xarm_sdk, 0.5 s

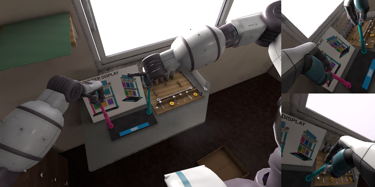R 652 156 289, -1 0 -100, 98 -21 -1, 4, tips 21 45 153, 30 70 155, 5 69 154. L 606 426 289, 0 1 -100, -93 37 1, 4, tips 23 -43 152, 30 -67 154, 6 -68 154. Base. Camera 132 279 865, 63 -9 -77, -21 -98 -5
right.set_servo_cartesian([652.1, 155.9, 289.0, -179.5, -0.2, 78.2])
right.set_gripper_position(31)
right.move_thumb(20.7, 45.1, 152.7)
right.move_index(29.8, 70.4, 154.6)
right.move_middle(5.3, 69.3, 154.1)
left.set_servo_cartesian([606.5, 426.0, 289.3, 179.6, 0.3, -111.9])
left.set_gripper_position(27)
left.move_thumb(22.9, -43.4, 152.2)
left.move_index(30.3, -67.0, 153.8)
left.move_middle(6.1, -68.1, 154.0)
base.move(0.0, 0.0, 0.0)

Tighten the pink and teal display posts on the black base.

right.set_servo_cartesian([652.8, 155.9, 289.2, -180.0, 0.9, 50.7])
right.set_gripper_position(30)
right.move_thumb(20.7, 44.1, 152.6)
right.move_index(29.9, 71.0, 154.1)
right.move_middle(5.3, 69.8, 153.6)
left.set_servo_cartesian([606.6, 427.7, 290.3, 180.2, -0.2, -139.2])
left.set_gripper_position(21)
left.move_thumb(23.0, -42.8, 152.1)
left.move_index(30.3, -67.1, 153.5)
left.move_middle(5.9, -68.3, 154.1)
base.move(-0.1, 0.0, 0.0)
